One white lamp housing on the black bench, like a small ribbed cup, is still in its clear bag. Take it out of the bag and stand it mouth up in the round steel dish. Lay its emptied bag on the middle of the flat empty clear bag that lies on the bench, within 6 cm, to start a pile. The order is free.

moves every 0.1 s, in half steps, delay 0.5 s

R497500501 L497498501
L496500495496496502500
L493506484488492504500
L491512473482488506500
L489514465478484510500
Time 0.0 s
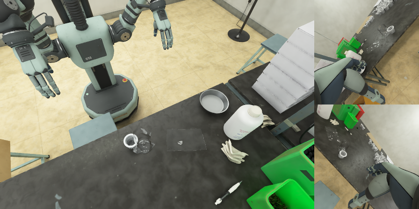C558 R420594328500600500546500411081t513490603i518589604m503589605r489590602e370577401 L505607400501600499454501589081t513510603i518411604m503411605r489410602e488583480

L484514457472480511500
L482518452468478514500
L483520447467476515500
L483520447467476515500
L480520448466476514500
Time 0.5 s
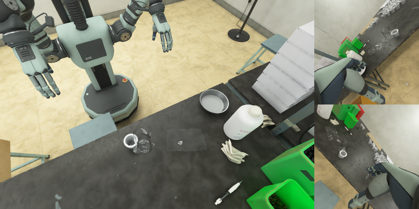C558 R420594328500600500546500411081t513490603i518589604m503589605r489590602e370577401 L503609393496599487446509583081t513510603i518411604m503411605r489410602e492586480

L480520448466474514500
L481522446466474514500
L479522445466476514500
L479524445466476514500
L479524445466476514500
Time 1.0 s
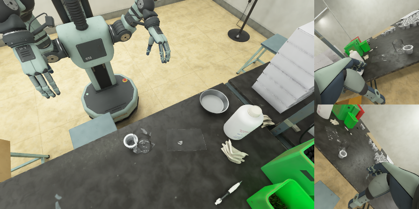C558 R420594328500600500546500411081t513490603i518589604m503589605r489590602e370577401 L499614378489589456427523564081t513510603i518411604m503410605r489410602e498591478

L479526443466476514500
L478528440467474515500
L478530435467474515500
L478532433466474514500e452510394
L475532433466474514500e437514392
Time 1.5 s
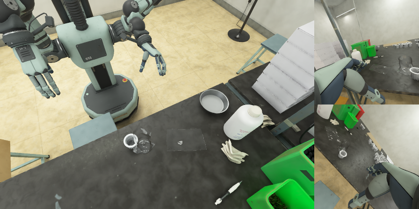C558 R420594328500600500546500411081t513490603i518589604m503589605r489590602e370577401 L494620362492569428411528536081t513510603i518411604m503410605r489410602e497591467

R499498502 L475532433466476514500e416512395
L475532433466476514500e402520400
R498498503 L475532433466474514500e396536402
L477530437468476514500e400548414
L479526443471480513500e411558427
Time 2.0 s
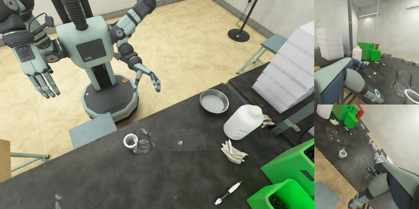C558 R420594328500600500546500411081t513490603i518589604m503589605r489590602e370577401 L489628343504543410402521506081t513510603i518411604m503410605r489410602e485591440

L481522454476482509500
L487518464481486507500
L492510479487490506500
L497504493
hold
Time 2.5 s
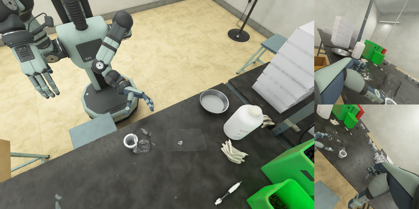C558 R420594328500600500546500411081t513490603i518589604m503589605r489590602e370577401 L483636324521516403402506480081t513510603i518411604m503410605r489410602e458601416

hold
hold
L501498503
hold
L501496505
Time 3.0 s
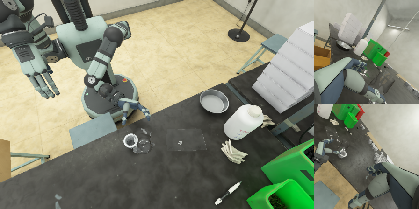C558 R420594328500600500546500411081t513490603i518589604m503589605r489590602e370577402 L481638318528507404404500472081t513510603i518411604m503410605r489410602e451610410

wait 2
L500500500
L506502487t500497501i500503501m500504500r500504500
L511506474t500496501i500505501m500505500r500505500
L516510463t500495501m500505500r500505500
L518514455t500494502i500504501
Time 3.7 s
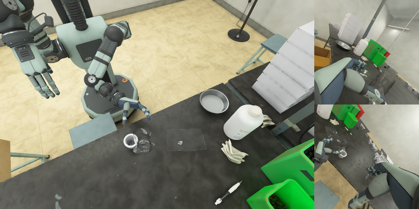C558 R420594328500600500546500411081t513490603i518589604m503589605r489590602e370577401 L481638319527507404404500472081t513510603i518411604m503410605r489410602e452610410

L516512454t500485502i500509501m500505500e497558477
L514510454t499500500i500500499m500501500e501566479
L513508463t500504499i500497499
L511506474i500495499m500498500
L505502489
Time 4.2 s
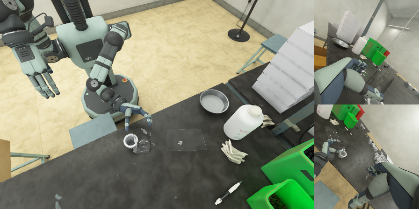C558 R420594328500600500546500411081t513490603i518589604m503589605r489590602e370577401 L485641310528507404404500472076t513505605i518416606m503416605r490415602e450618406

hold
hold
hold
L501498503
Lt500497500i500504500m500504500r500504500
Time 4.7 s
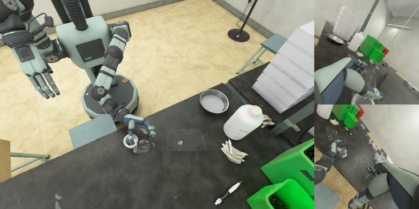C558 R420594328500600500546500411081t513490603i518589604m503589605r489590602e370577402 L488643300528507404404500472076t513505605i518417605m503417605r490416602e448631402

L501498503t500493500i500508500m500507500r500507500e507504500
L502498501t500491500i500510500m500510500r500510500
Lt500490500i500511500m500510500r500510500
Lt500489500i500511500m500511500r500511500
L502498501t500489500i500511500m500511500r500511500e507506500
L502498501t500490500i500511500m500511500r500511500
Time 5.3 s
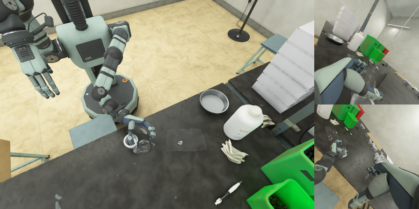C558 R420594328500600500546500411081t513490603i518589604m503589605r489590602e370577402 L487643300527507404404500473069t513502605i518421605m503420605r490419602e448632402

L502500501t500490500i500511500m500511500r500511500
Lt500490500i500510500m500511500r500511500
L500498500t500490500i500505500m500505500r500505500e509504501
L502498501t500495500i500504500m500505500r500505500e509504501
Lt500496500
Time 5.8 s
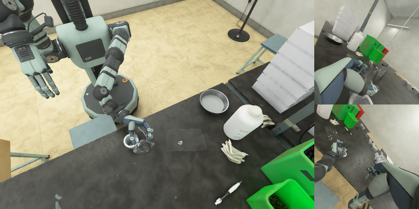C558 R420594328500600500546500411081t513490603i518589604m503589605r489590602e370577402 L488643300528507404404500472036t513486605i518438605m504437605r490436602e449633402

L503498502t501487495i500509497m500506498r500506500
L511494502t503474489i499516494m500509496r500507500
L518494504t502478490m500507497r500506500e522496502
L526490504t501490496i500506498m500503499e530494504
L528486503t501494498i500504499m500500501r500502500e529496502
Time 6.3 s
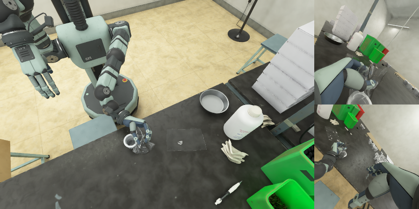C558 R420594328500600500546500411081t513490603i518589604m503589605r489590602e370577402 L488643299528507404404500472015t513475605i518448605m504448606r490447602e450633402

L527484505t501498500i500503500m500499502r500502500
L526484504500502500500t501500501i500502500m500499501r500502500
L521484504t501501501i500502500r500502500
L514488504t500502501i500501500r500502500
L507494504t500502501m500500501
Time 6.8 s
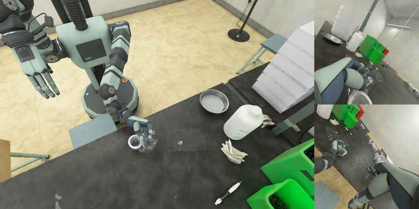C558 R420594328500600500546500411081t513490603i518589604m503589605r489590602e370577402 L493641299528507404404500472000t513464602i517454604m503454603r490454602e455632403

Lt500503501
Li500499501
Lr500501500
hold
Li500501500
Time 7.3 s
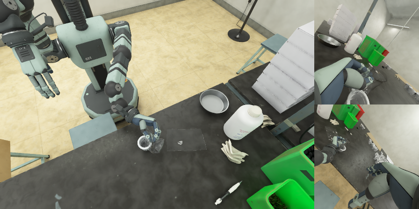C558 R420594328500600500546500411081t513490603i518589604m503589605r489590602e370577402 L498638299527507404404500473000t513467603i517455604m503453604r489457603e459630404

Lr500501500
L499500506
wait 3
R502502501501500498500
R508510495503502490500 L499496502500504500500
R514522485504504482500 L500494500500510500500
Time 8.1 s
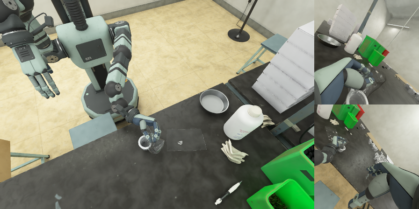C558 R420594328500600500546500411081t513490603i518589604m503589605r489590602e370577402 L498638299527507404404500473002t513469604i517455605m503453605r489459603e459630404

R523534477508506475500 L501492498500514500500
R529542471510508469500 L500492500500516500500
R534550467511508462500 L498494499499520502500
R536554464513508459500 L499492497499522502500
R540556461513510456500 L499492497500520500500
R542558462514510454500 L501494498500518500500
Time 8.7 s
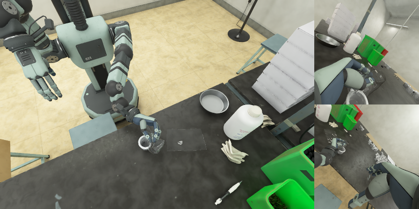C558 R423597325510599503544498410081t513490603i518589604m503589605r489590602e365578396 L498638298522507403403500478002t513469604i517455605m503453605r489459603e463627405

R547560465514508454500 L500492500500516500500
R553562467514510454500 L500494500500512500500
R562564467514510457500 L500496500500508500500
R566566468514508457500
R572568471513508459500
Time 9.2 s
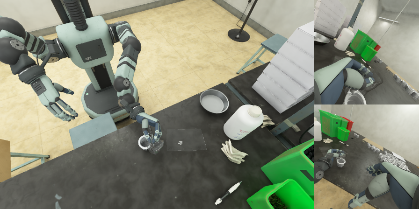C558 R434612315546588512535495406081t513490603i518589604m503590605r489590602e351588378 L497636297504507400400500496002t513469604i517455605m503454605r489459603e473621410

R574568470513510459500
R571560475512510461500
R562554479509508466500
R552544485508506472500 L500496504
R538536488506504478500
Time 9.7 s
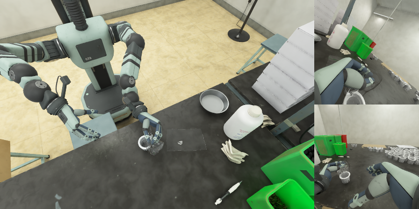C558 R452630305578560517524496403081t513490603i518589604m503590605r489590602e351607362 L497635296497507400400500503002t513469604i517455605m503454605r489459603e475619412

R521518496503502488500
R506504501
L500498504
hold
hold
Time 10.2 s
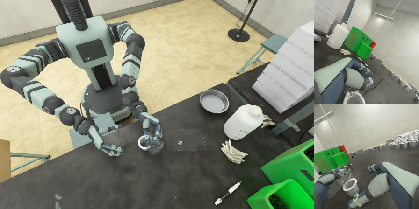C558 R469644298594531515516500401081t513490603i518589604m503589605r489590602e361625355 L497635296497507400400500503002t513469604i517455605m503454605r489459603e475619412

hold
hold
R500496504
hold
hold
hold
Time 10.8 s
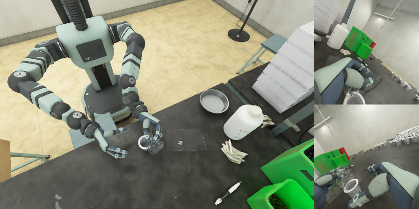C558 R471646298595528515516500401081t513490603i518589604m503590605r489590602e362626355 L497635296497507400400500503002t513469604i517455605m503454605r489459603e475619412

R512508503t500503501i500497501m500497500r500497500
R526518504t500504501i500495501m500495500r500495500
R535524505t500505501m500495500r500495500
R539524505t500505500i500495500m500495500r500495500
R541522506t500503500i500499500m500499500r500496500
R538516507t500509501i500495501m500497500
R531512507t500502500i500499500
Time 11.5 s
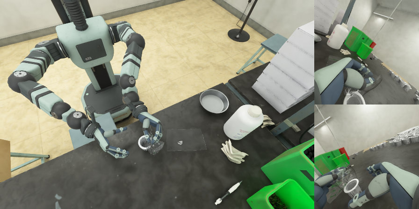C558 R473647298595528515516500401081t513491604i518587605m503588605r490588602e365627355 L497635296497507400400500503002t513469604i517455605m503454605r489459603e475619412

R524506507t500507501i500496500
R511502505t500497499i500501499
R502500504
hold
hold
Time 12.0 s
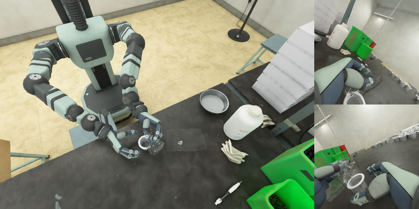C558 R483653299595528515516500401069t513500605i518581606m503582605r490582602e376632357 L497635296497507400400500503002t513469604i517455605m503454605r489459603e475619412

hold
hold
R499498502t500506500i500495500m500496500r500497500
R502498501t500509500i500492500m500493500r500493500
R502500504t500512500i500489500m500490500r500490500
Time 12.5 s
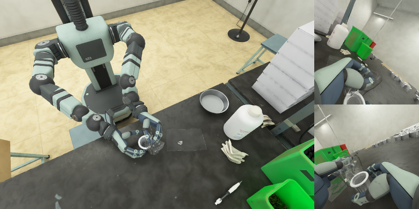C558 R486654299595528515516500401071t513498604i518581605m503581605r490581602e378632357 L497635296497507400400500503002t513469604i517455605m503454605r489459603e475619412

R502500504t500512500i500489500m500490500r500489500
Rt500512500i500489500m500489500r500489500
R502498504t500505500i500495500m500490500r500490500 L499496502
R502500504t500498500i500501500m500495500r500495500
R502500504t500504500i500498500m500500499r500497500 L500496504
Rt501512499i500493500m500499499 L500492504
R499498502t501521496i500488498m500496499 L501484503
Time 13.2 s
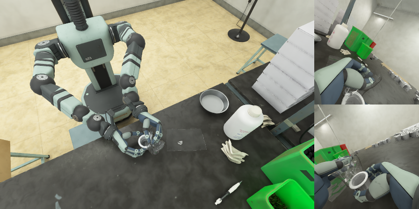C558 R486654299595528515516500401045t513511604i518568605m503570605r490570602e379633357 L497635296497507400400500503002t513469604i517455605m503454605r489459603e475619412

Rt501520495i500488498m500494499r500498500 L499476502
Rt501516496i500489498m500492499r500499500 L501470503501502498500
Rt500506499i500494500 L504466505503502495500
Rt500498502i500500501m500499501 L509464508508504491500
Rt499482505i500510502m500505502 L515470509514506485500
